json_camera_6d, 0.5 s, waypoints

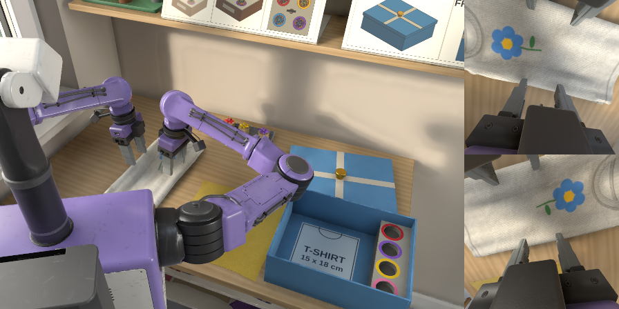R -167 28 1193, -13 72 68, 49 -55 68, 50. L -284 0 1226, 11 79 60, -36 59 -72, 51. Base. Camera 841, 1 -77 -64
{"right": {"position": [-0.167, 0.028, 1.193], "rotation": [-0.864, -0.419, 0.278, 0.486, -0.554, 0.676], "gripper": 0.050}, "left": {"position": [-0.284, 0.000, 1.226], "rotation": [0.925, 0.138, -0.355, -0.365, 0.591, -0.720], "gripper": 0.051}, "base": [0.000, 0.000, 0.000]}

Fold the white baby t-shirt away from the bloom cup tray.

{"right": {"position": [-0.172, 0.052, 1.211], "rotation": [-0.898, -0.377, 0.226, 0.419, -0.576, 0.702], "gripper": 0.050}, "left": {"position": [-0.279, 0.019, 1.248], "rotation": [0.900, 0.166, -0.403, -0.421, 0.573, -0.703], "gripper": 0.051}, "base": [0.000, 0.000, 0.000]}
